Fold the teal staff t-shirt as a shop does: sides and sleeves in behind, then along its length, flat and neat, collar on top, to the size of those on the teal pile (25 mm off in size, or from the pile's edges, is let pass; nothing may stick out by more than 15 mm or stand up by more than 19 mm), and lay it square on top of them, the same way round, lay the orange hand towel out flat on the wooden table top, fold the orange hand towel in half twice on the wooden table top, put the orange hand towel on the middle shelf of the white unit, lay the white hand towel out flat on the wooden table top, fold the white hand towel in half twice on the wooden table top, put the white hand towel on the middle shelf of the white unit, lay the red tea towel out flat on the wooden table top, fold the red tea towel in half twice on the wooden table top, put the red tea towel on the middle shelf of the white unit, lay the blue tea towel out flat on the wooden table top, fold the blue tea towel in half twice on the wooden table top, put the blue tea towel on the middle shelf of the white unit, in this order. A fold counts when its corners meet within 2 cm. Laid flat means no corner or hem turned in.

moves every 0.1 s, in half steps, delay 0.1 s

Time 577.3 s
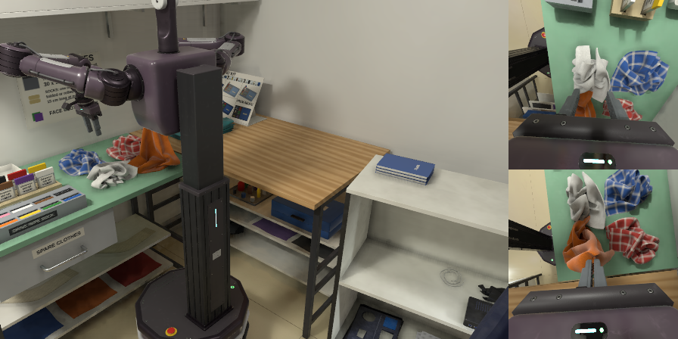C525 R393646725471591470425498566003e487581751 L342659660509599514420499561051e320570582

R491446484485500516500 L480496483509502498505
R491444484485500516500 L481496485509502498500
R490442482485500516500 L481496485507504496500
R491444481486500515500 L481496485509504495500
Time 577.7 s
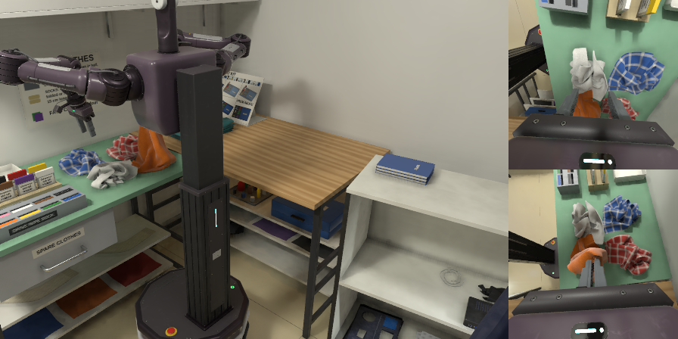C525 R391635722461584461425497567003e493583749 L338658657512598519422498562055e322574572

R491444484488500516500 L481496485510502496503
R490442485486500518500 L483496483509502498500
R491442484485500516500 L484496485509502498500
R491442484485500516500 L484496488509502498500
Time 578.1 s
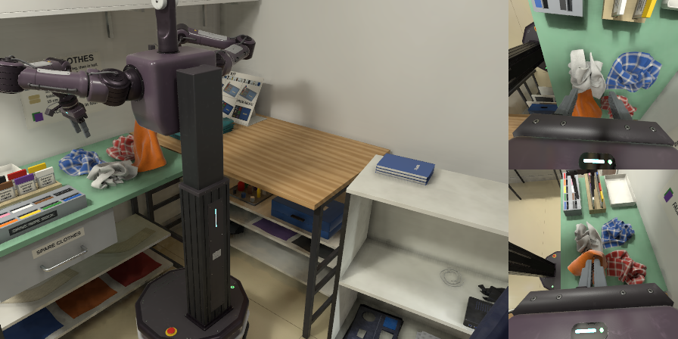C525 R388621719451573452426494567003e497584747 L333657654515595526423495564058e324578563

R490444485486500515500 L484496488507504496500
R492454488489500512500 L488498489506504498500
R495466491492500509500 L493498493504502499503
R498482494 L498498494
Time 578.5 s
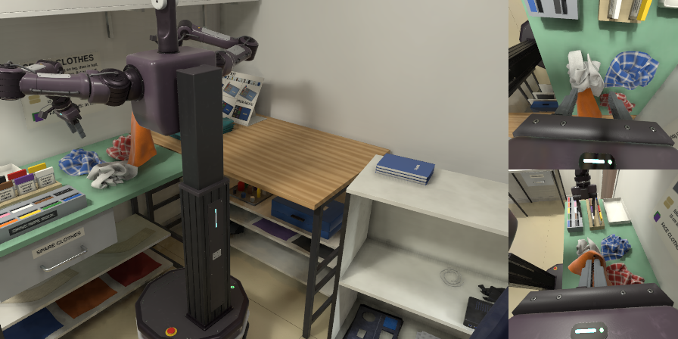C525 R386613717446565448427493568003e500585746 L331657652517594529424494565058e326581559

hold
R501498499499500501500
hold
hold
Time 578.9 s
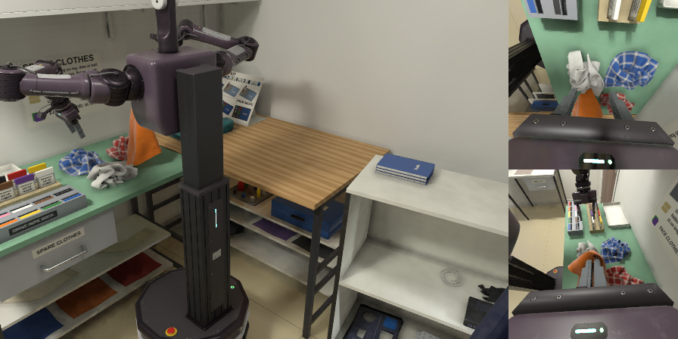C525 R386612717445564447427494568003e500585746 L330657652517594530424494565061e326581558

hold
hold
hold
L503500500
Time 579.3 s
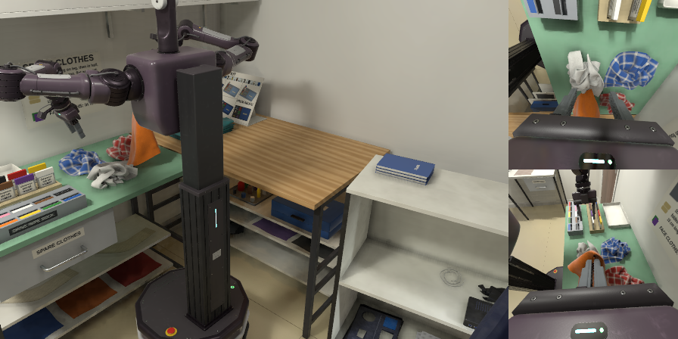C525 R386612716445565447427493568003e500585746 L330657652517594530424494565061e326581558

hold
hold
hold
hold
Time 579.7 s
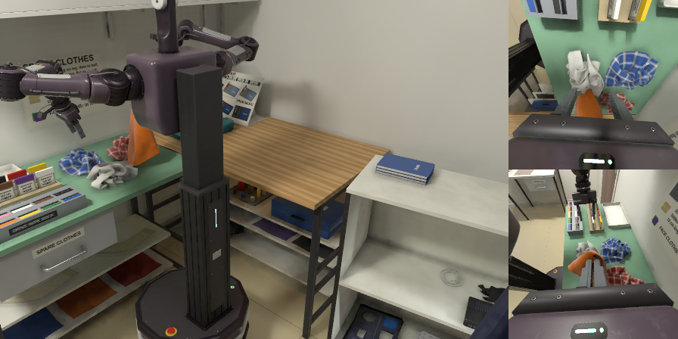C525 R386612717445565447427493568003e500585746 L331657652517594529424494565061e326581558

R503494497e500488500 L501494499e500486506
R503484497e500478500 L501484499e498478504
R503472500e499470501 L501470499e498470504
R503462500e497462503 L503462497e498460504
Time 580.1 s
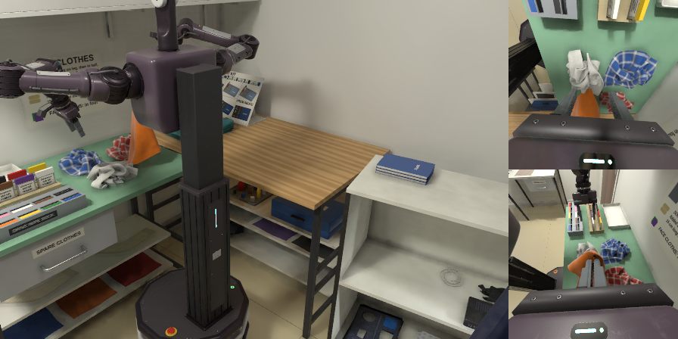C525 R386609717445565447427493568003e500581746 L330654652517594529424494565061e326577558

R501450499e496454501 L503450497e500454503
R503448497e496454501 L503448497e500456503
R503454497e496460501 L501454499e498458504
R501458499e496462501 L501458499e498460504
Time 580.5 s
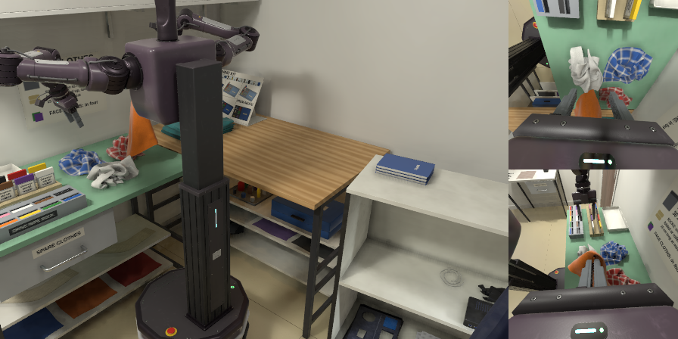C525 R386597717445565447427494568003e500572746 L331642652517594530424494565061e327568558

R501464499e496464501 L501466499e498464504
R501464499e497464503 L501466499e498464504
R501464499e497464503 L501464499e498464504
R503464497e497464503 L501464499e498464504
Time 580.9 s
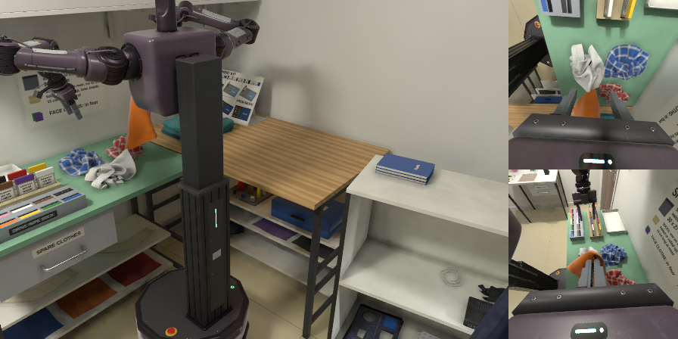C525 R386590717445565447427493568003e500564746 L331635652517594530424494565061e327560558

R502462496e497462503 L503462497e498462504
R501462499e497462503 L501462499e498462504
R501464499e497464503 L501464499e498464504
R503466497e497466503 L501466499e498464504
